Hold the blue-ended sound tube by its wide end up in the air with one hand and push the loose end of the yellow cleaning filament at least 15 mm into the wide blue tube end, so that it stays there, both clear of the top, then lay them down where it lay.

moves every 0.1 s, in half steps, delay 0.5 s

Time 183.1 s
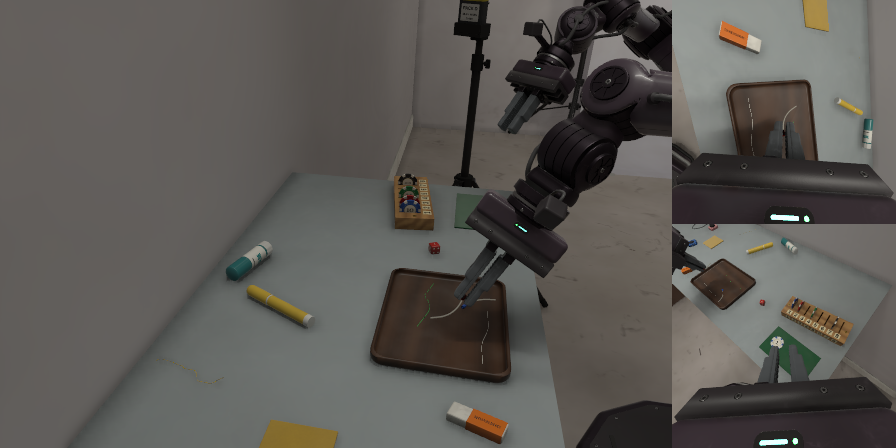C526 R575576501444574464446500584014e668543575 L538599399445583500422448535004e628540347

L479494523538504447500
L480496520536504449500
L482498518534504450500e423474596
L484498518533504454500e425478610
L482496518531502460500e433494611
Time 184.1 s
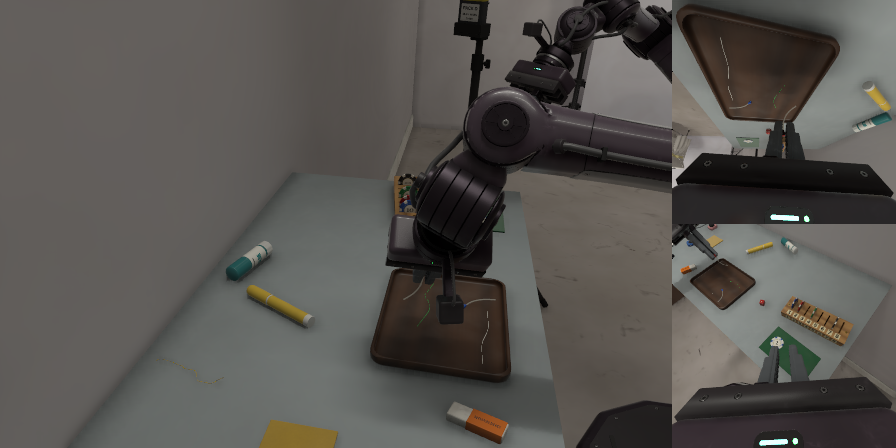C526 R574576501444574464446500584014e668543575 L525597408503573568400498507004e605547369

L506518497510500487500e491550507
L506510499503498496500e498520498
L506502501
hold
hold
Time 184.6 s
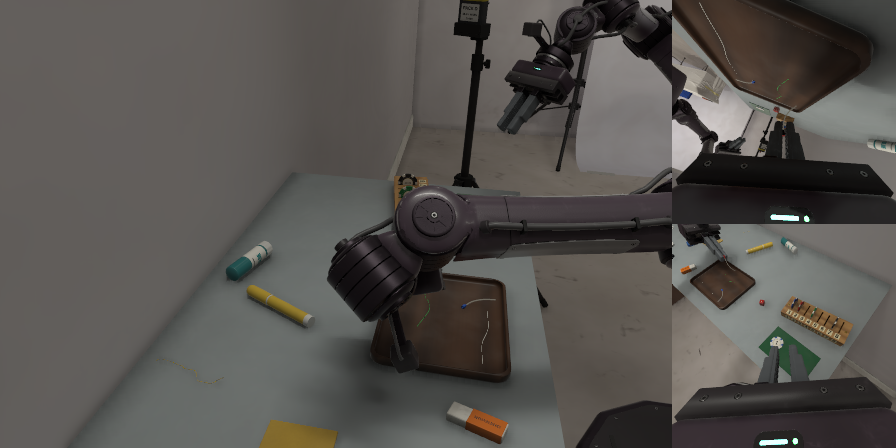C526 R574576501444574464446500584014e668543575 L522601411530546584407532515004e593567381

hold
hold
hold
hold
L508498503
L508496503
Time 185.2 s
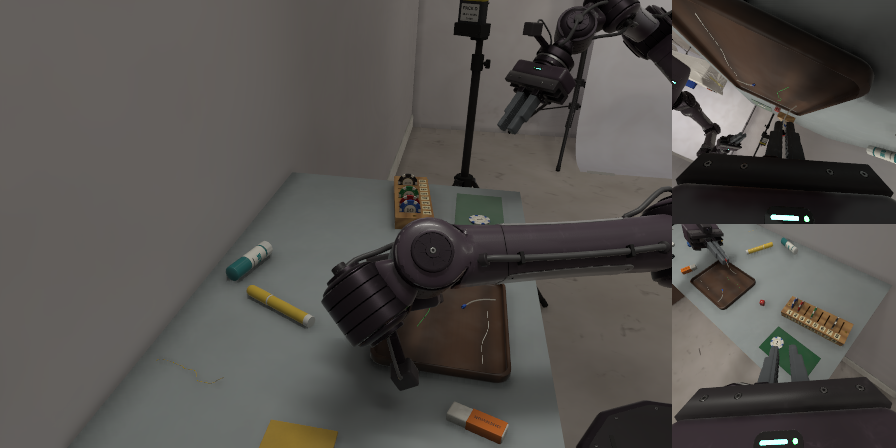C526 R574576501444574464446500584014e668543575 L522603411530544585407534515004e593568380

hold
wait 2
L506504501
L506508501e500508498
L504506502e502508496
L504502502e499506494
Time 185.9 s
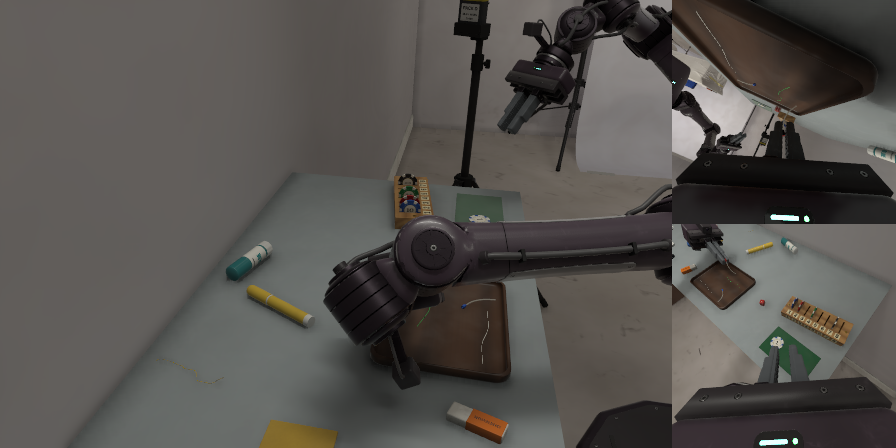C526 R574576501444574464446500584014e668543575 L523603411530544585407534515004e593567379

hold
hold
L504498502
hold
hold
L504498502500500500540
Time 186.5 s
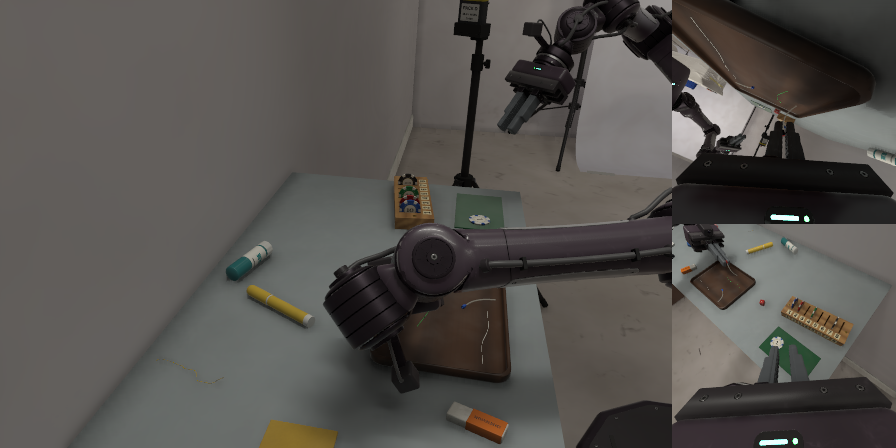C526 R574576501444574464446500584014e668543575 L523604411530544585407534515004e594567377

L504498502500500500540
L506498501500500500540
L506498501500500500540
L504498500500500500540
L504498500500500500533
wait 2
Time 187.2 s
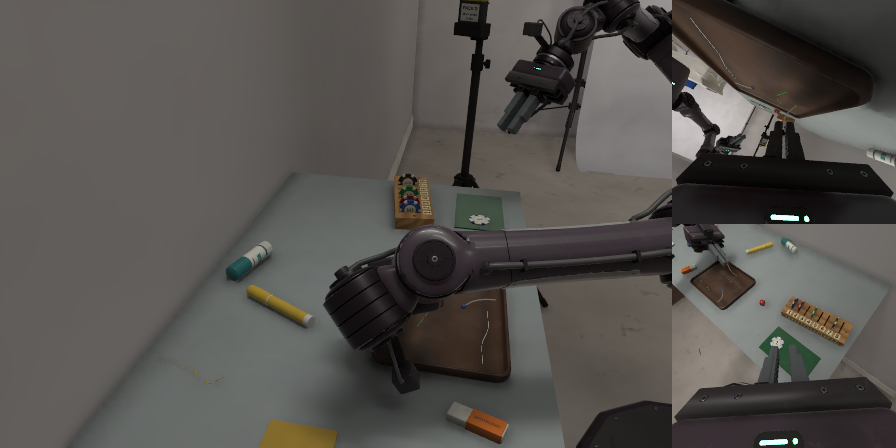C526 R574576501444574464446500584014e668543575 L523604411530544585407534515004e594568377

hold
hold
hold
hold
L504494502500500502466
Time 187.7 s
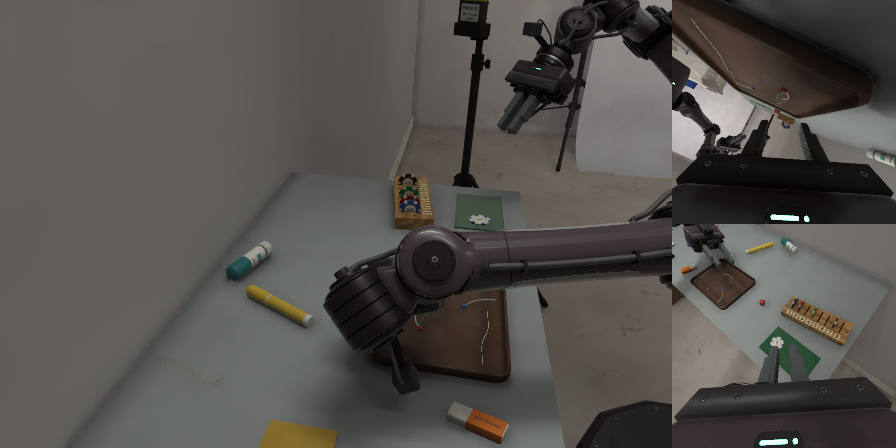C526 R574576501444574464446500584014e668543575 L523604411530544585407534515048e594568377

L504488502499502506500e503494496
L504484500499512528500e513480474
L502482498502520552500e522470461
L500480496504524566500e525464461
L499482492502526568500e530466462
L501486488502526568500e528468466
L502492486502526568500
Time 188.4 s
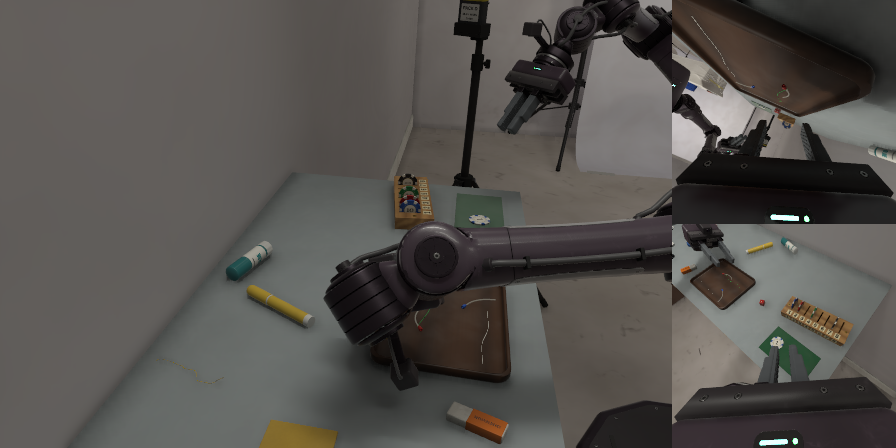C526 R574576501444574464446500584014e668543575 L523603411529547583405525519034e596565374

L505496487502524564500
L505498487503522560500
L504498485503522562500
L504498485502524566500
L507496487502526568500
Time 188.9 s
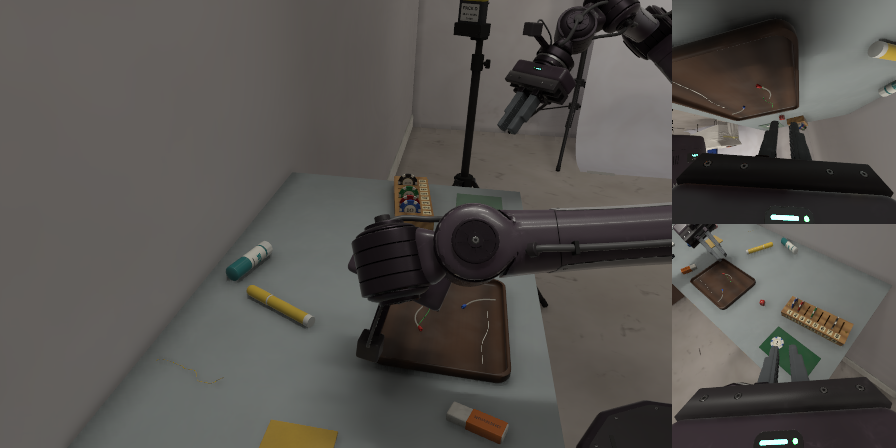C526 R574576501444574464446500584014e668543575 L522599408513560579420459544016e605554363

L508498487502528568500
L508500487498530567500
L507502487494532565500e515514478
L507504491489536562500e508514485
L509506493487538562500e505514489
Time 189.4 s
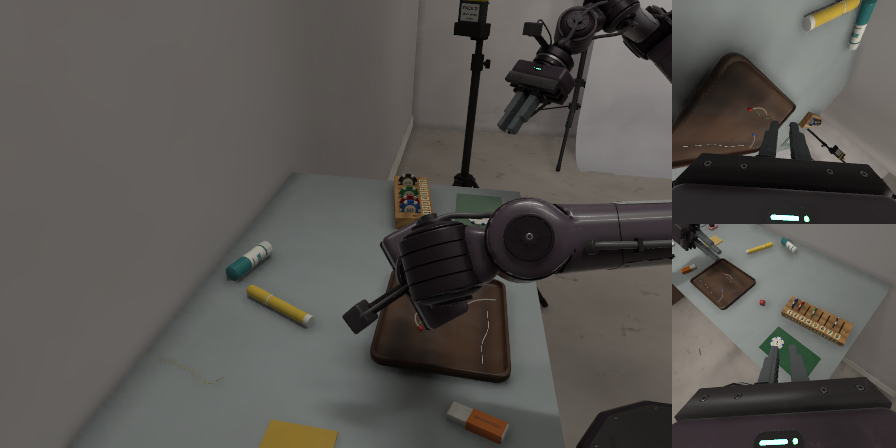C526 R574576501444574464446500584014e668543575 L523599405495560580464424555016e615550353

L508506497487538562500e505516489
L508510497487538562500e505518489
L508512499487540562500e505520487
L508512501487538562500e505524487
L508514503487538562500e505528487
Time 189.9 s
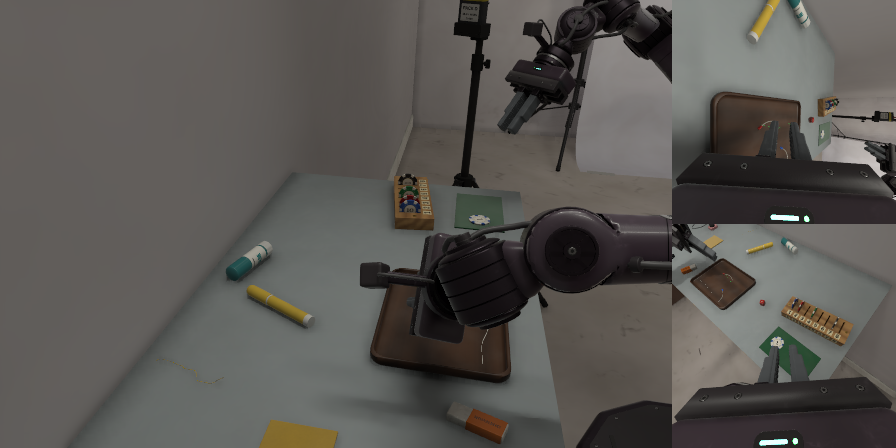C526 R574576501444574464446500584014e668543575 L524600401485558580532427560016e620553346

L508514503487538562500e505530487
L506514503488532552500e501526492
L506512501491524539500e501520494
L504508502495514523500
L502506502
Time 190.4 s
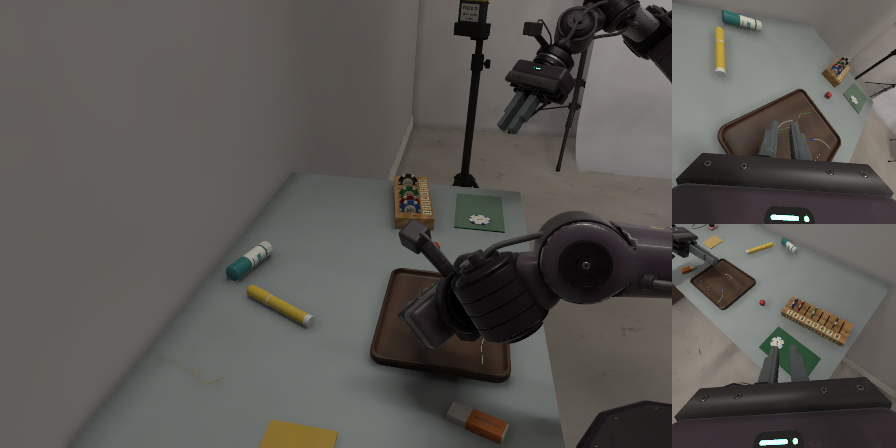C526 R574576501444574464446500584014e668543575 L526604401479557579584469544016e623559341

hold
L502500502500500500500
hold
L504498502
hold
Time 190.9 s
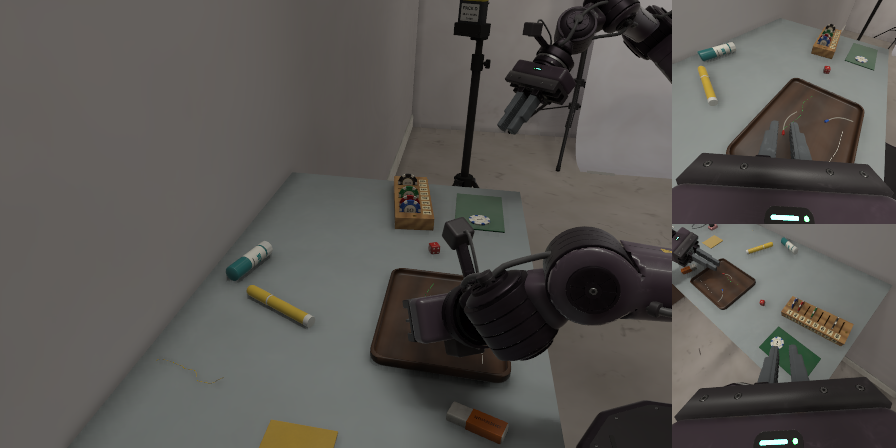C526 R574576501444574464446500584014e668543575 L527608401477556580596500528016e624564339

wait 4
L500498500
hold
L500498502
hold
hold
L501502508500502500497
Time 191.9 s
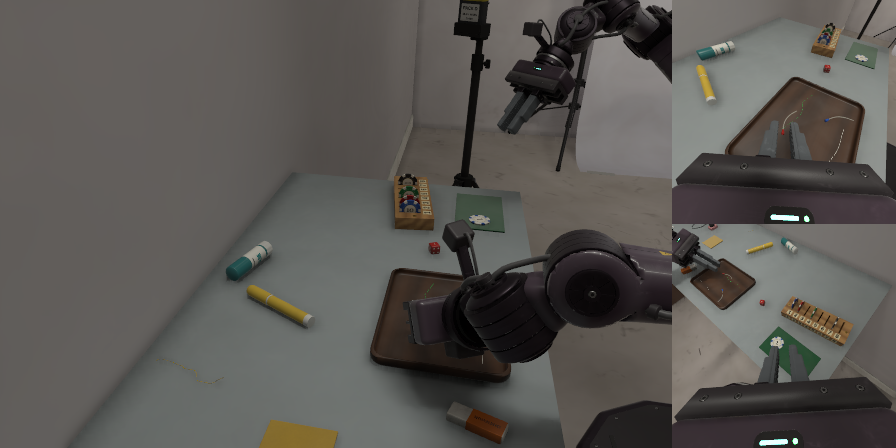C526 R574576501444574464446500584014e668543575 L527608401477556580596500528016e624564339

L500506514
L500510514
L501512512500502500500
L503512508
L502510504
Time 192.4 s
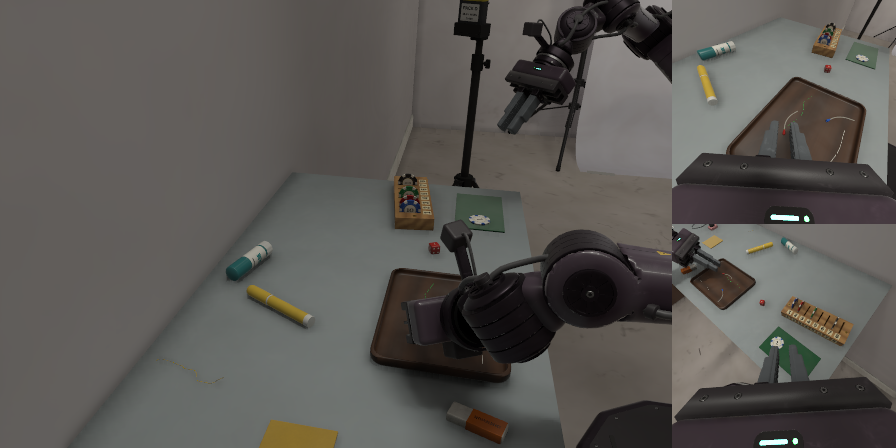C526 R574576501444574464446500584014e668543575 L526608401477556580596500528016e623564340

L502508502
L502504500
L502502500
hold
hold
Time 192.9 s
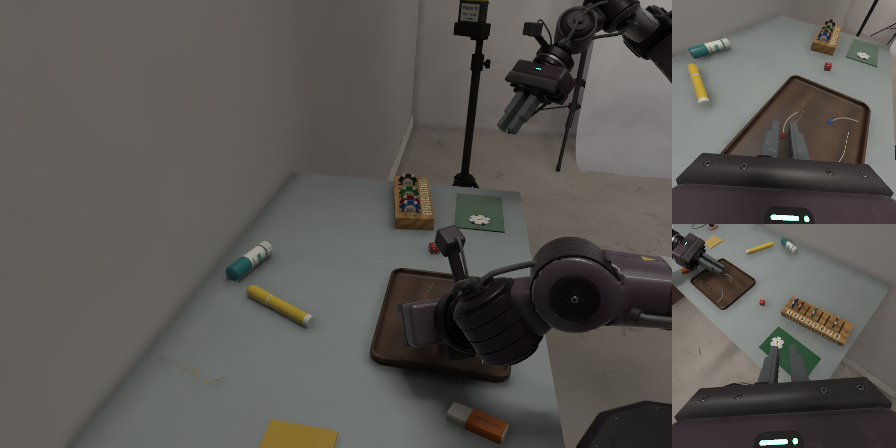C526 R574576501444574464446500584014e668543575 L526612404479556580597500526013e622565341

L502496502500500502497
hold
hold
hold
L502498502500500500497
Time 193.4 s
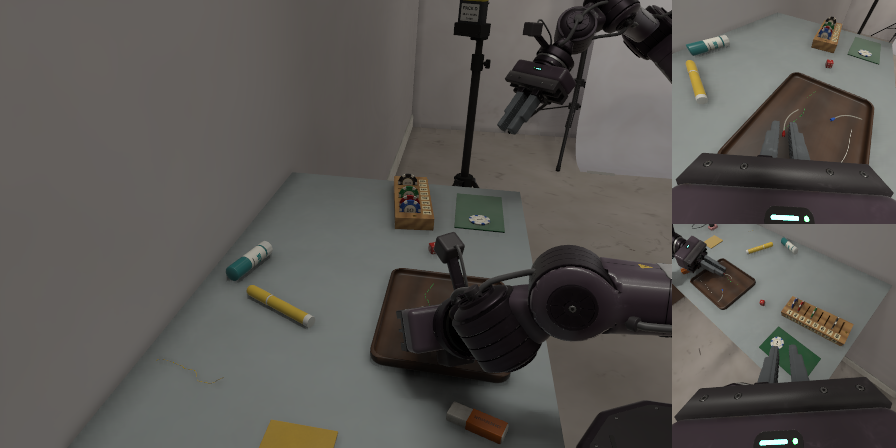C526 R574576501444574464446500584014e668543575 L526613404478556580597500526013e622565341

hold
hold
hold
hold
hold
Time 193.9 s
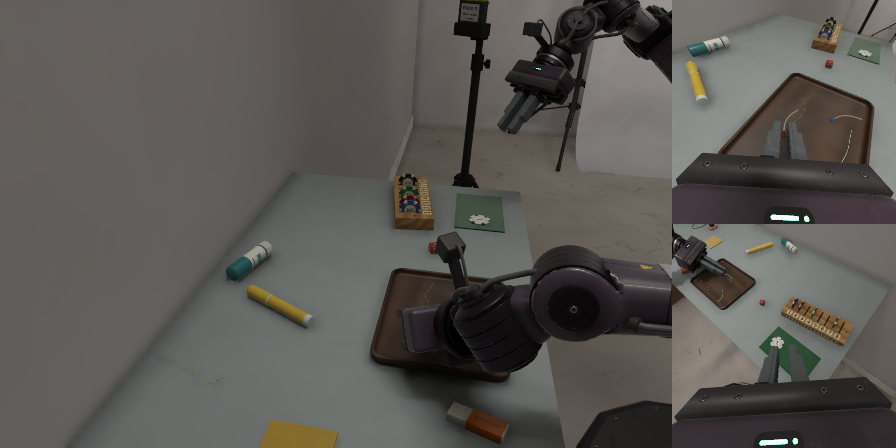C526 R574576501444574464446500584014e668543575 L526613404478555580597500526005e622565340

L502492500500500500496
L502486500
L502482502
L504480502498500500509
L502478502500498498500
L502478502501496492500
L500480500505484471500
L496480498510468448500
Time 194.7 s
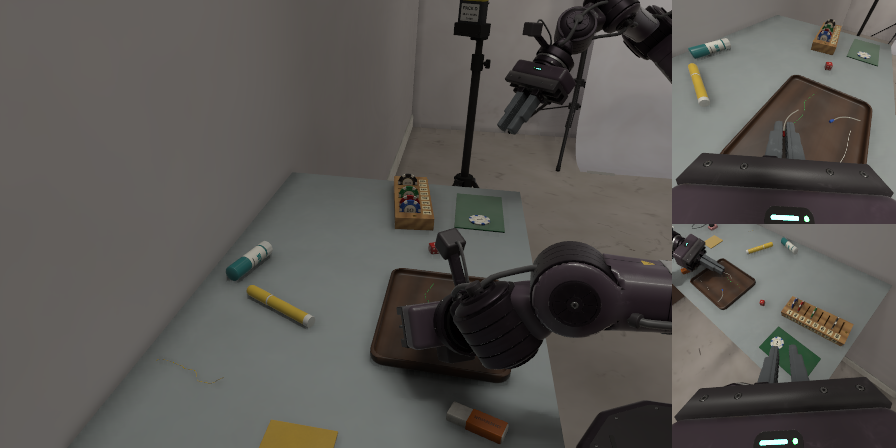C526 R574576501444574464446500584014e668543575 L526610404478556580597500526004e622565340

L496482498511462438500
L496480498510462436500
L498480500511462438500
L500482500510462436500
L500484498510462436500
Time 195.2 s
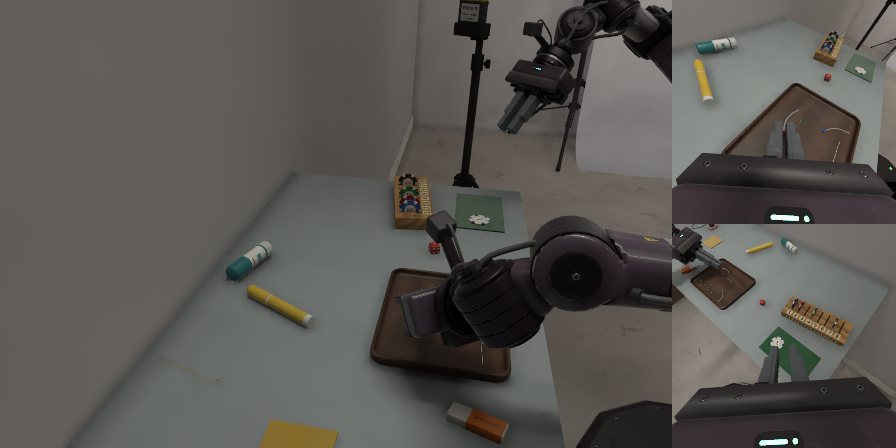C526 R574576501444574464446500584014e668543575 L525605404480557580590478538005e620563342

L500484498511464438500
L500484500510462436500
L502484504510462436500
L505490507504468435500
L506494513498474432500e452460584
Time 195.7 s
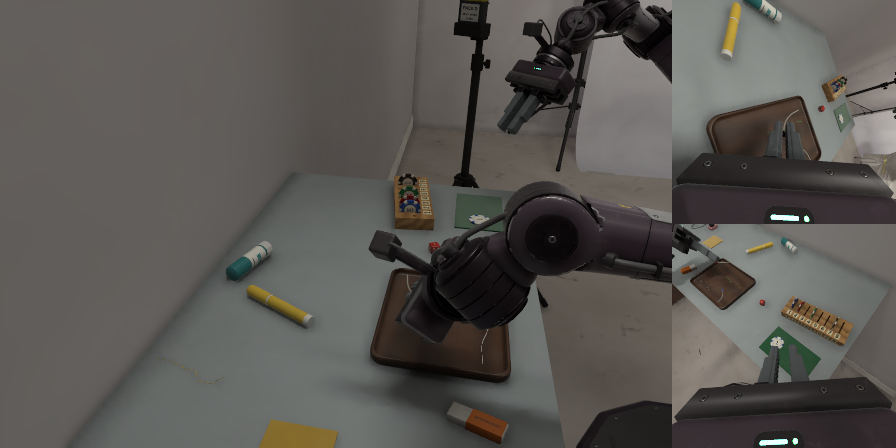C526 R574576501444574464446500584014e668543575 L524601403486559580541430559005e614560348

L504498520496478430500e453462596
L506502519494478430500e458480588
L508508517494478430500e469502562
L510512515495476428500e475520541
L511518511495476428500e477536529
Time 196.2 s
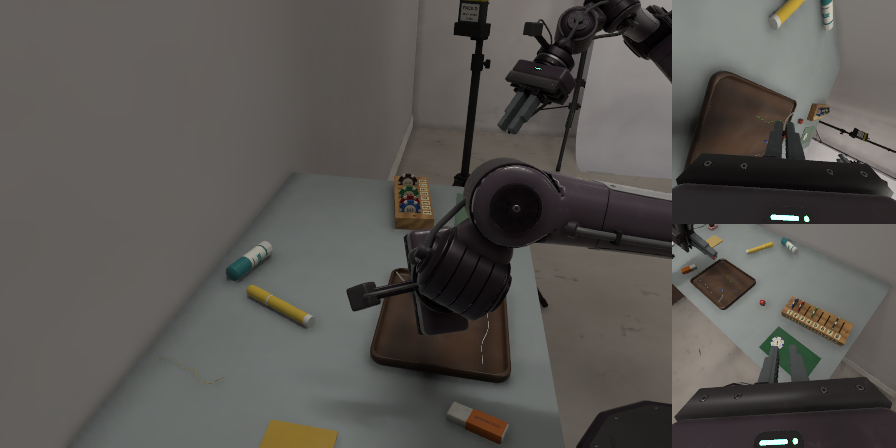C526 R574576501444574464446500584014e668543575 L524598404498559580472422557005e605555361

L511518507496478430500e478546521
L510518503494480436500e482548514
L508516501496482448500e485546510
L506512501498488470500e492532503
L504506502e498516498
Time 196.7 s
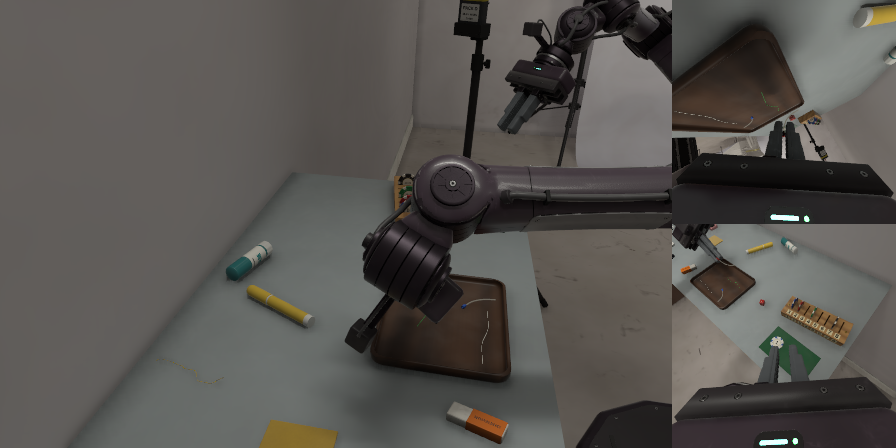C526 R574576501444574464446500584014e668543575 L525601408522557579420464548005e597556376

L504500500500498498500
L504498502
hold
hold
hold
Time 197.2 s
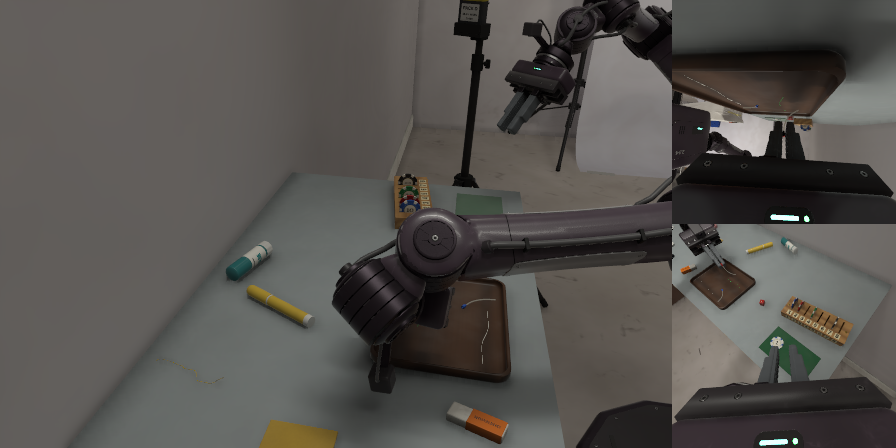C526 R574576501444574464446500584014e668543575 L526605409532549581407500537005e595563377

hold
hold
L506498501
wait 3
L504502502
L504506502
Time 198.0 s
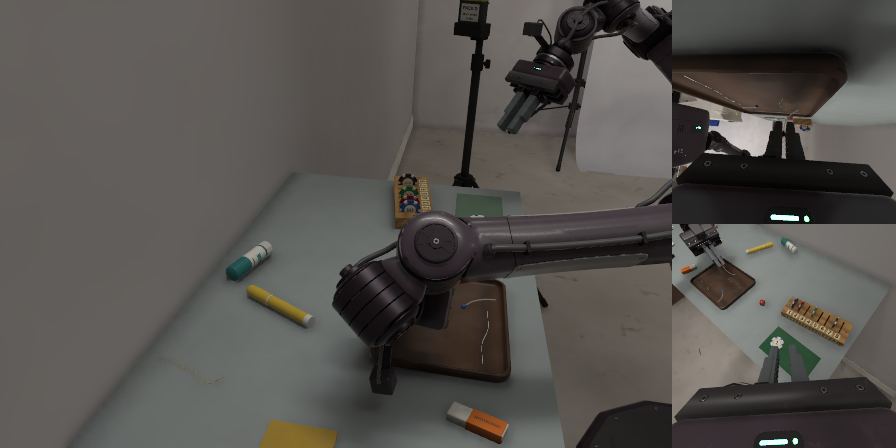C526 R574576501444574464446500584014e668543575 L526605409532549581407500537005e595563377

L503506496496500502500e500502496
L501506490492500503500e501500494
L499506488491500505500e500500498
L499508488489500505500e500498500
L499508490485500506500e504490498
L499506492485500506500e505488493
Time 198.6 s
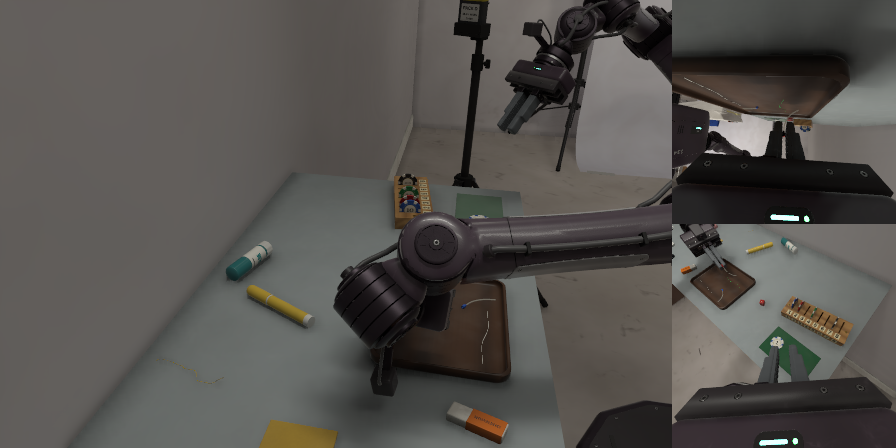C526 R574576501444574464446500584014e668543575 L527606409532549581407500537005e595563376

L502502496491500505500
hold
hold
L500504496494500501500e501510488
L500504496490500503500e509510473
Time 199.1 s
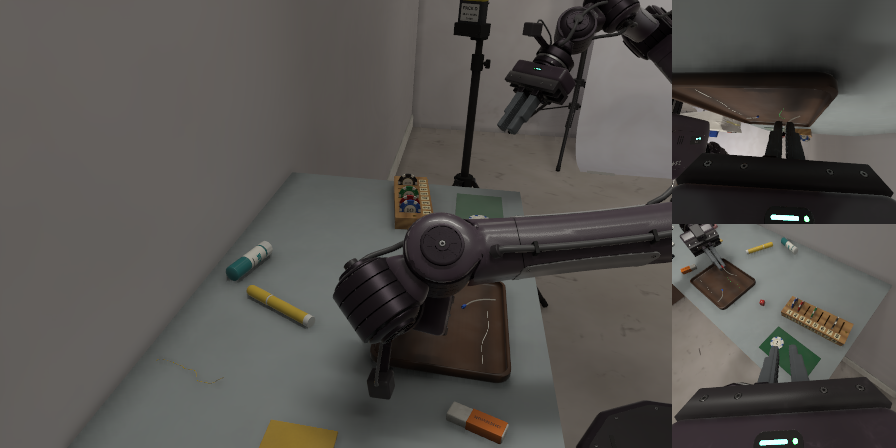C526 R574576501444574464446500584014e668543575 L526609406530559575407500537005e597560374

L500502498491498505500e504518479
L500502498489498505500e496528497
L500508496483500508500e489530511
L501508494477500511500e484534520
L503506496475500511497e483530526
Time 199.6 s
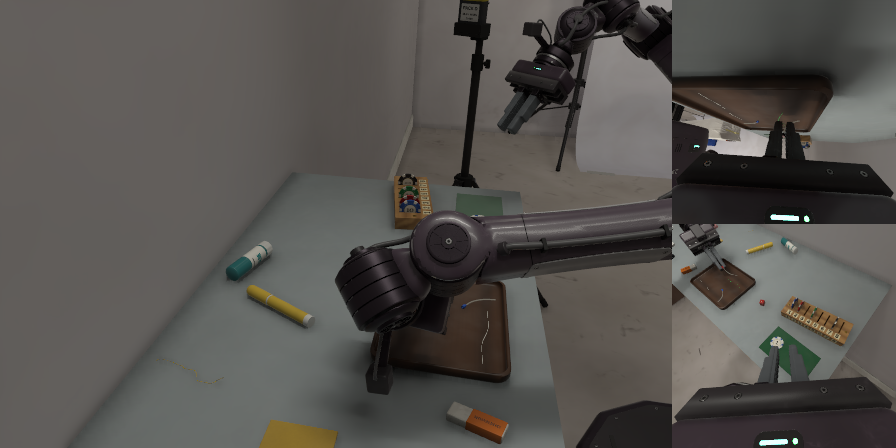C526 R574576501444574464446500584014e668543575 L525610405529564571407500538005e599559370

L504508498475500509500
L504506498475500509500
L504502498475500509500
L502502500475500509500
L502500500479500509500
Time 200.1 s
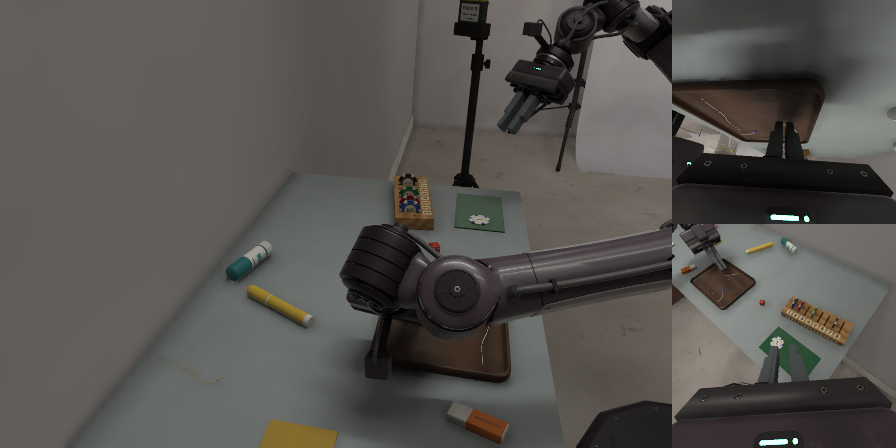C526 R574576501444574464446500584014e668542575 L524612403523577559407499537003e597565371

hold
hold
hold
L504488500500500500516
L504476502
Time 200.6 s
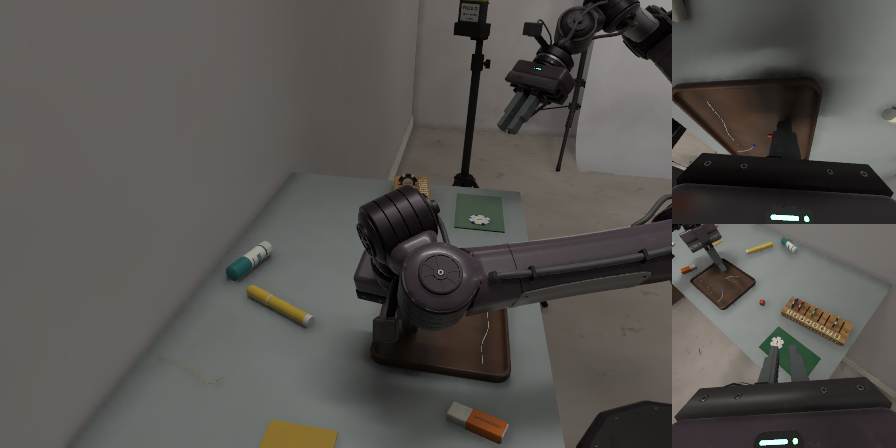C526 R574576501444574464446500584014e668543575 L523614402514592537407500537000e594568378

L504468502
L504466502504502502500
L502468502531512502500
L502472504559522501500
L502472504571526502500
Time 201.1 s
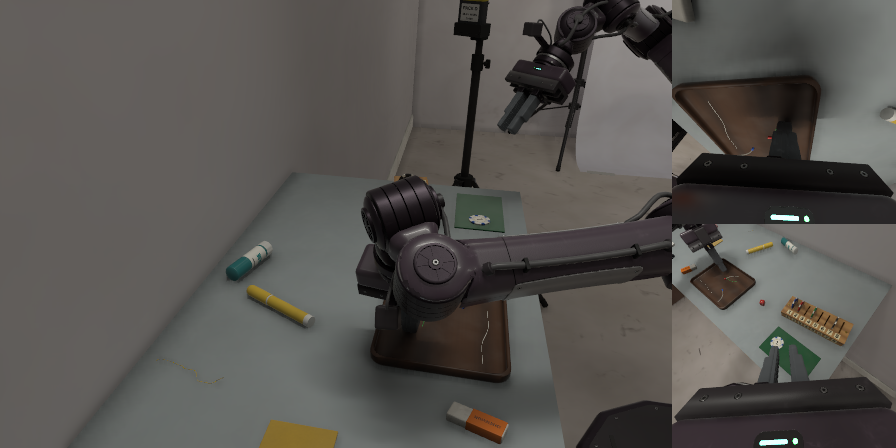C526 R574576501444574464446500584014e668543575 L523611402514592537407500537000e594567378

L500472504569526504500
L500476504555520505500e496536500
L503482508539514503500e495520509
L505484505532512502500e492514519
L505484505531510502500e490508519
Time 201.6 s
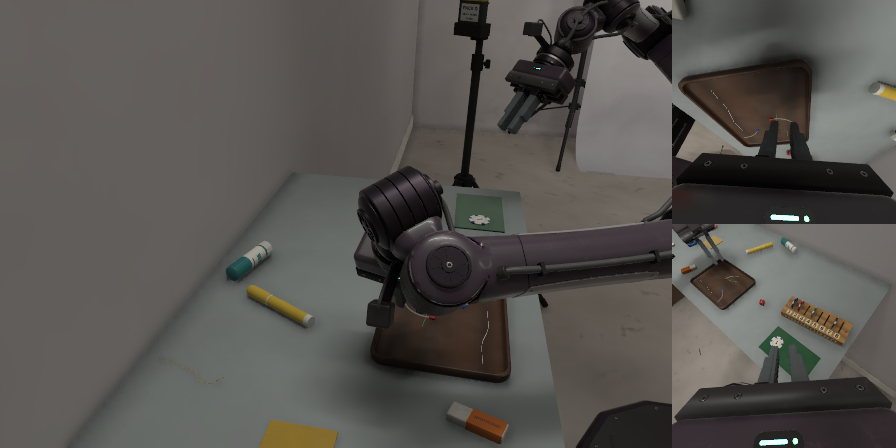C526 R575576501444574464446500584014e668543575 L523604403519577560412487545016e596570372

L504482503527508509500e495500509
L504480503524506515500e500496500
L504480503523504521500e505494489
Re496498498 L504478503519502526500e511492475
L504480502512496531500e530480444
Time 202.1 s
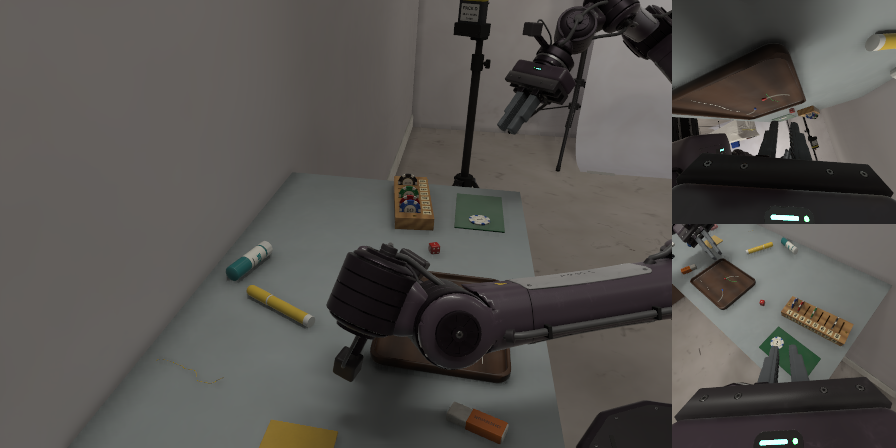C526 R574576501444574464446500584014e668542575 L523598403530545584420463548016e595575373

L504480502504488534500
L506474501503486538500
L508476501501484540500
L510478503502482546500
L517480504502480552500
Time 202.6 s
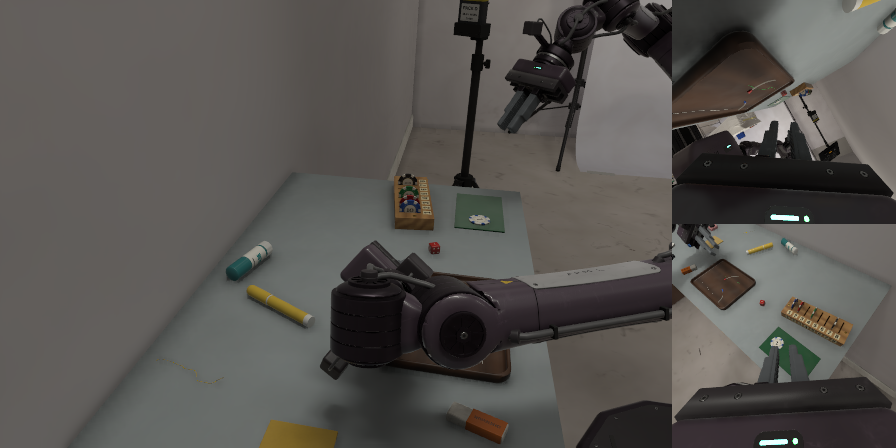C526 R575577501444574464446500584014e668543575 L522594404527531591431440541016e599572365

L521484504504478554500e578460444
L523492503504478554500e583494440
L523502503500480554500e580528442
L523510505480488555500e558526461
L519518508456494552500e538510479
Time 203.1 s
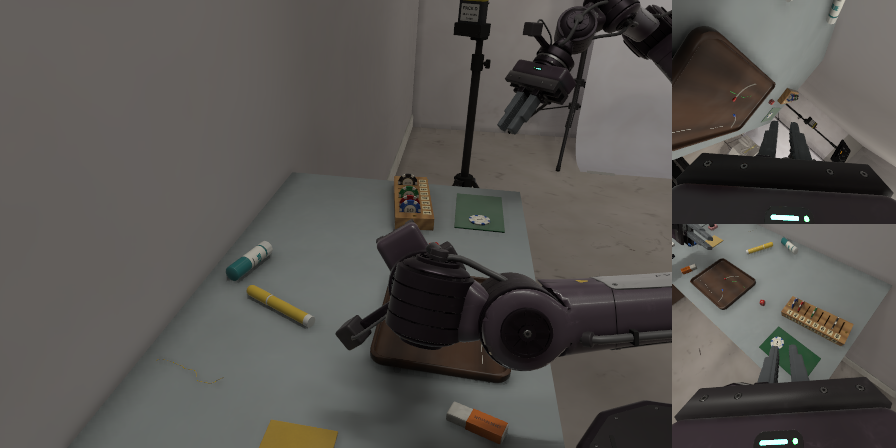C526 R574576501444574464446500584014e668542575 L524588405496534594459414530016e616560346

L515522508441496549500e523502489
L511524505437498548500e511510493
L508526503437498546500e503514496
L506530501437498546500e503514496
L504528502437498546500e498518498
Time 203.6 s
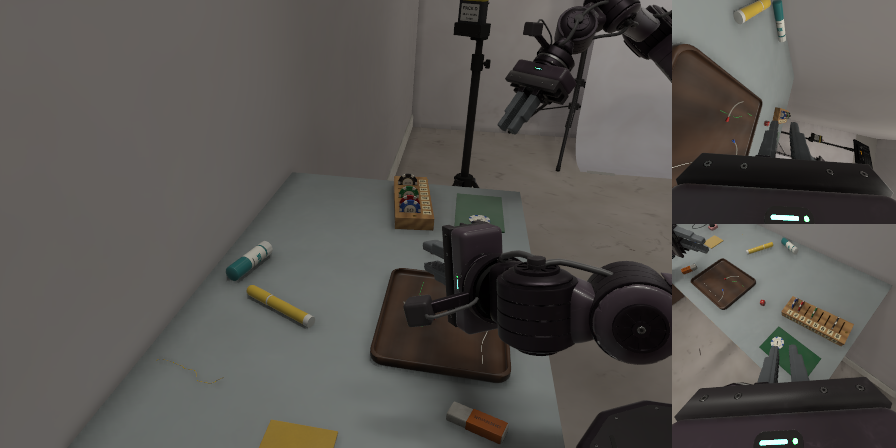C526 R574576501444574464446500584014e668543575 L529589405467532589499406534016e635563333

L504528503437498546500e498514498
L504528503441498545500e496512500
L504526503448498540500
L504528502467498526500
L502524502487498510500
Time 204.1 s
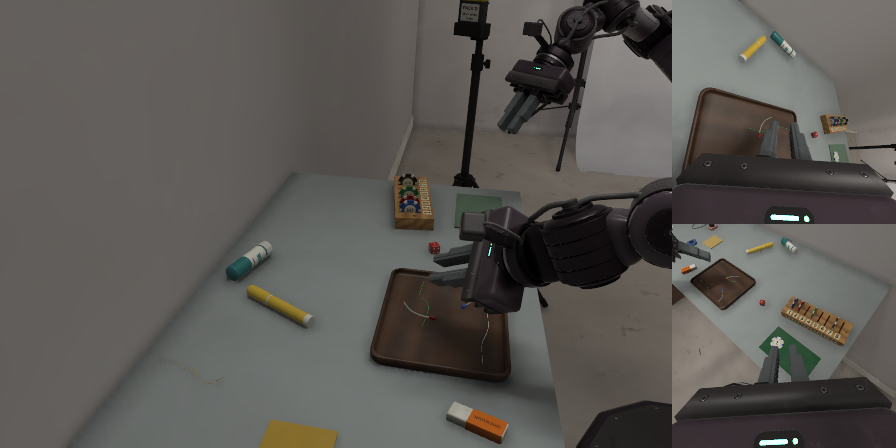C526 R574576501444574464446500584014e668543575 L531596407444557560533448579016e638568332

L500522500
L502518500
L502510500
hold
hold
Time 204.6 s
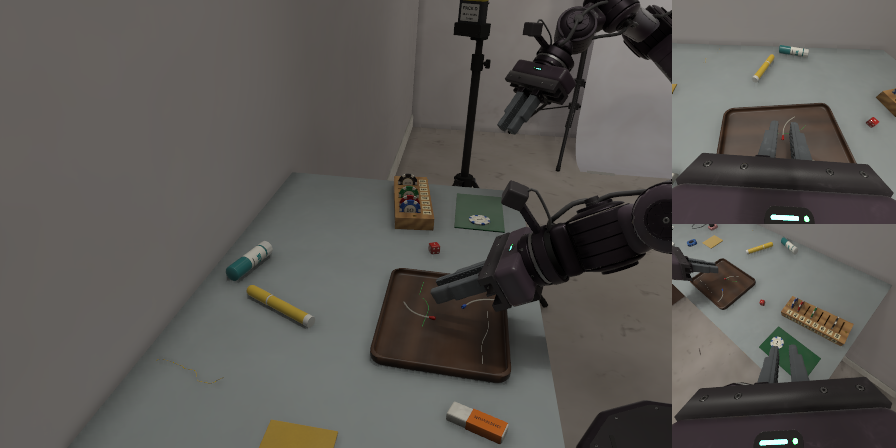C526 R574576501444574464446500584014e668543575 L532604407424556533540500592016e638570331

hold
hold
hold
L500498502
hold
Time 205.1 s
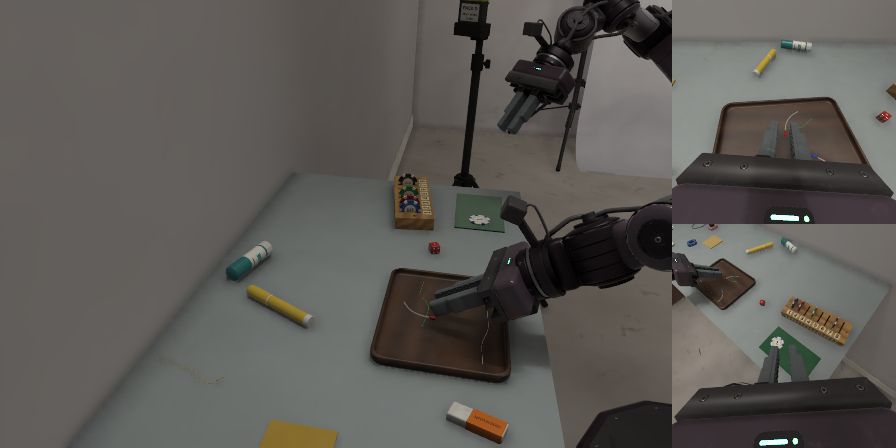C526 R574576501444574464446500584014e668543575 L532608407424556533540500592016e638571331

L500498500
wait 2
L498502504500498502497
L497508506
L497512506500496500500
L497514504
L498512504500498500500
L502508502
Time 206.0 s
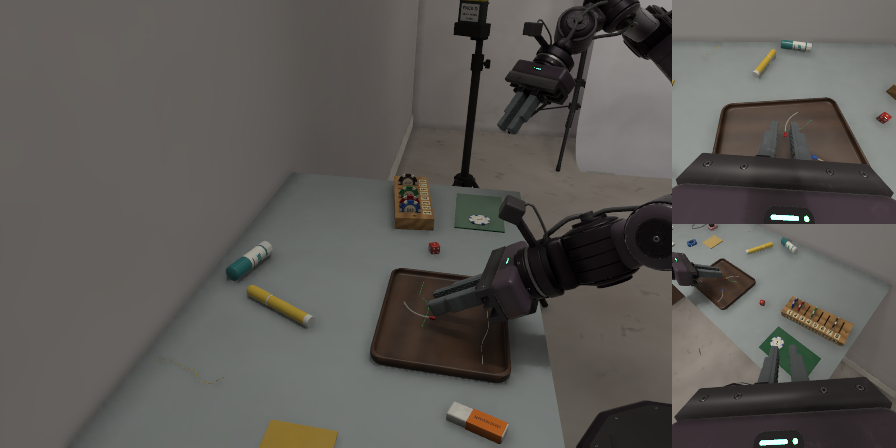C526 R574576501444574464446500584014e668543575 L531608407424556533540500592016e637570331

L504506500
L502506500
hold
hold
hold
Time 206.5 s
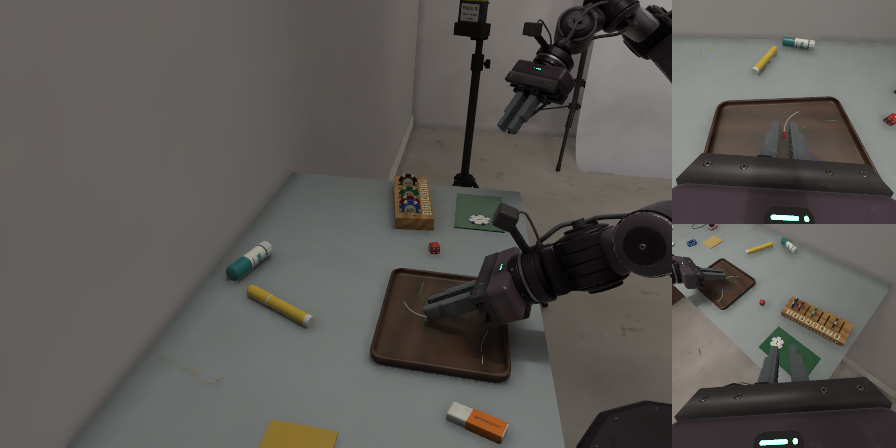C526 R574576501444574464446500584014e668543575 L530612409423556531537500593013e635570332

L502498500500500500497
hold
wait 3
L502498502500500500497
hold
L502498502500500500497
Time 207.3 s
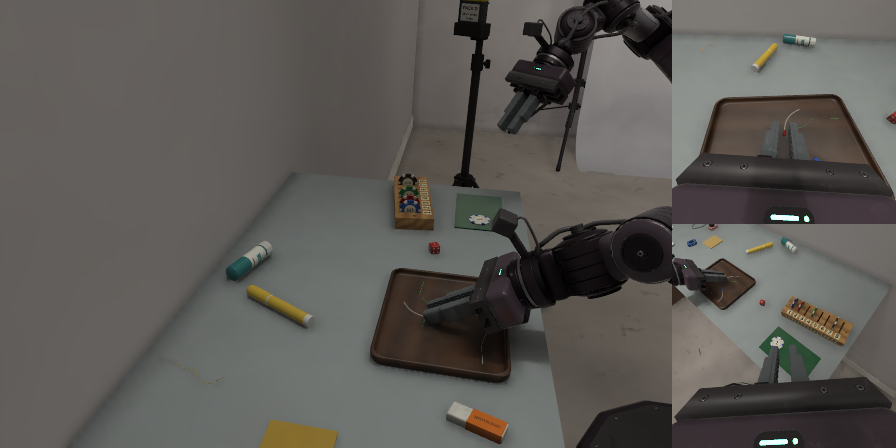C526 R574576501444574464446500584014e668543575 L530613409423556531537500593013e635570332

hold
hold
L502498500500500500507
hold
hold
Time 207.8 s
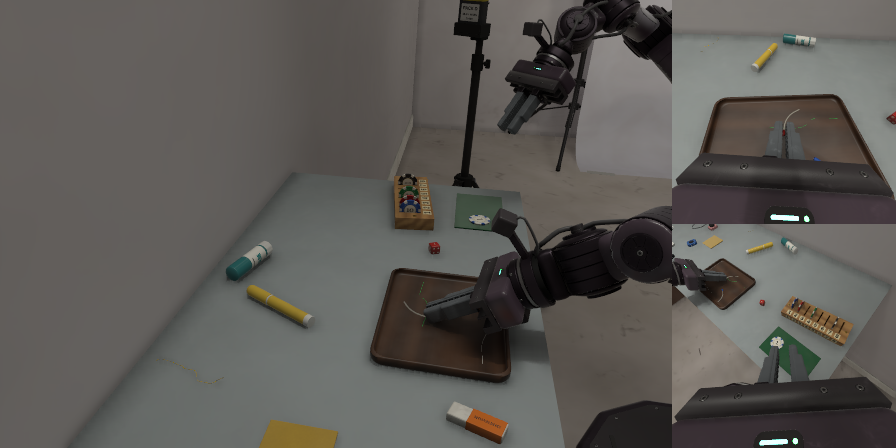C526 R574576501444574464446500584014e668543575 L530613409423556531537499593004e635570332

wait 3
L502492500498500502509
L502484500
L502478502500500500500
L502476502502500498509
L502476500511498489500
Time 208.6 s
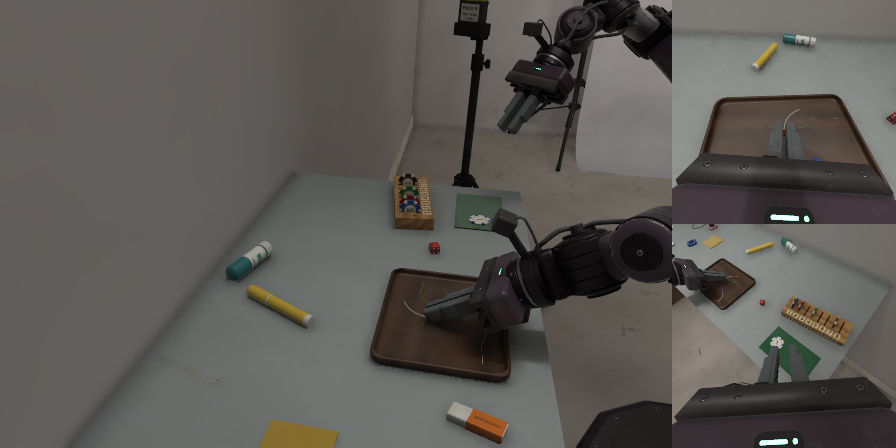C526 R574576501444574464446500584014e668543575 L530613409423556531537500593004e635570332

L502478498524496479500
L500478498536492465500
L498478498547490456500
L500478498553490451500
L500478496553490451500
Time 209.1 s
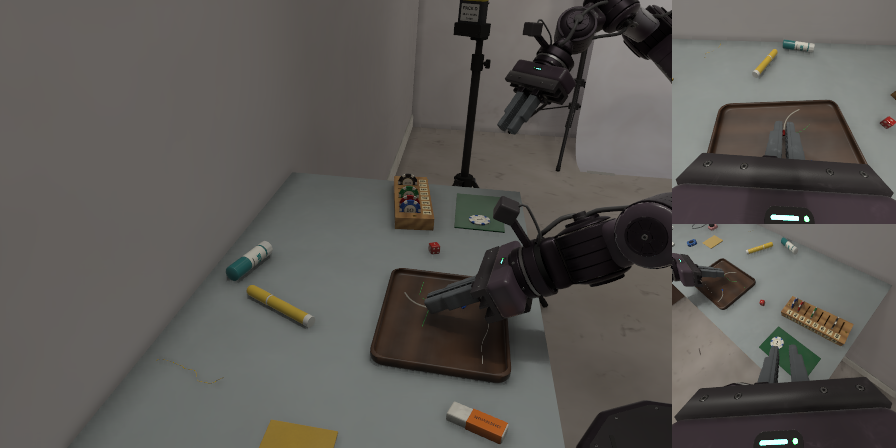C526 R574576501444574464446500584014e668543575 L530608408425557532536495593005e635569332

L500480498551490452500
L502480500553490451500
L502480500553490451500
L502480500548490450500
L500482500534490444500
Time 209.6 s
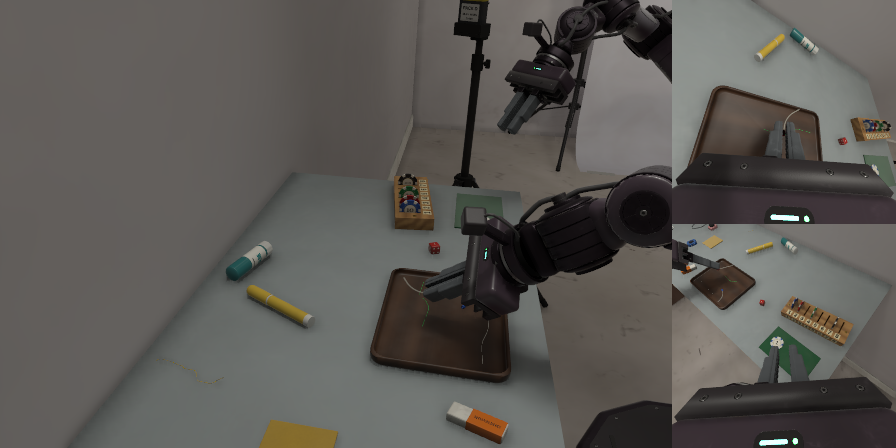C526 R574576501444574464446500584014e668543575 L529602407446565554515445582005e632567334

L496484500516492436500
L493492505506494431500
L489506509501494427500
L489516509501494427500e408444624
L491518507502492431500
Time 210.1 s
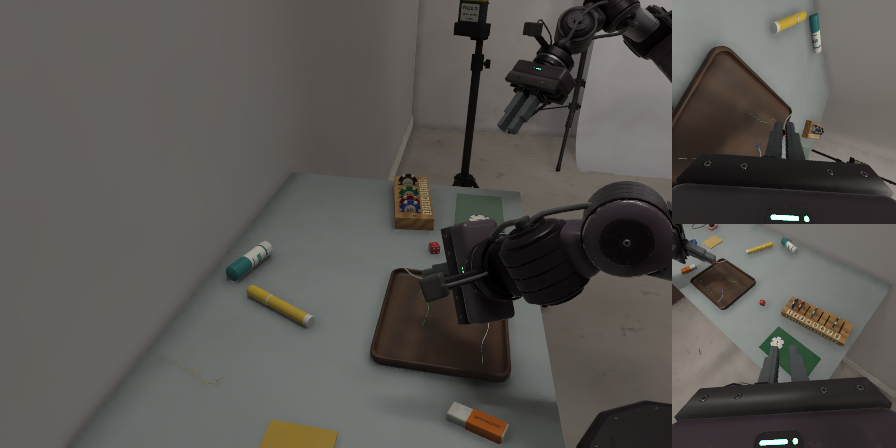C526 R574576501444574464446500584014e668543575 L529598407470556577472418549005e627566337

L492514503502492433500e428500623
L497516504502494433500e442538592
L504520503502496435500e461564557
L510520501503494443500e470574538
L510516499502496466500e482554518
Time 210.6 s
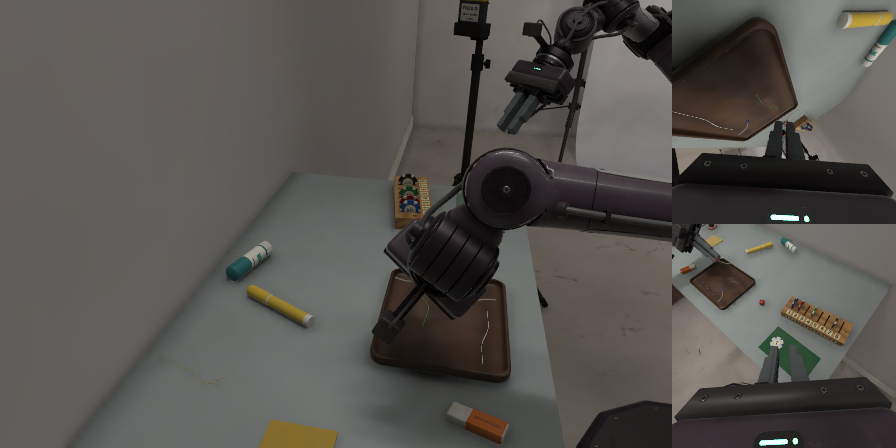C526 R574576501444574464446500584014e668543575 L525600408506561579422453542005e604553365

L506512499501500488500e496528500
Le498514498
hold
hold
hold
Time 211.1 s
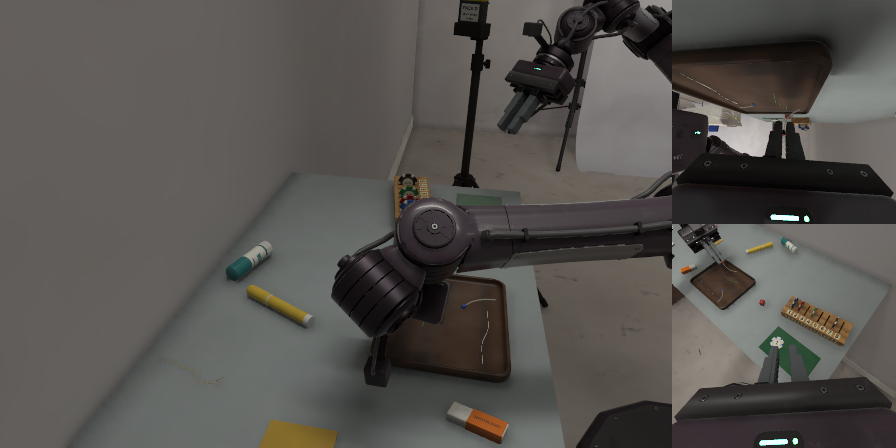C526 R574576501444574464446500584014e668543575 L525604409532549581407499537005e594565379

hold
L506498501
L508498501
hold
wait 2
L504502503
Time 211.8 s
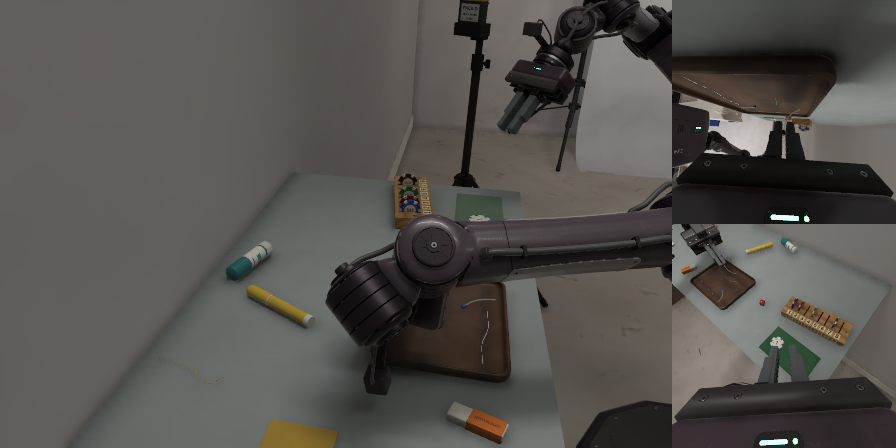C526 R574576501444574464446500584014e668543575 L525605409532549581407500537005e594566378

L502506504
L500506498498500500500
L499506492496500502500e498510498
L501506490494500503500e501504494
L501506488492498503500e502502498
L501508490492498503500e500504500
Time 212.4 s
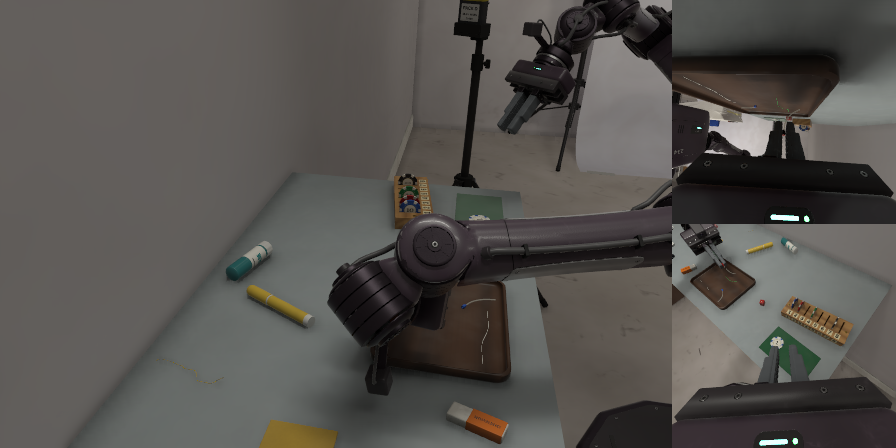C526 R574576501444574464446500584014e668543575 L525606409532549581407500537005e594566378

L501508492493500505500e500502500
L501508492491500505500
L501506494490500503500e498498500
L502504498
L504500500
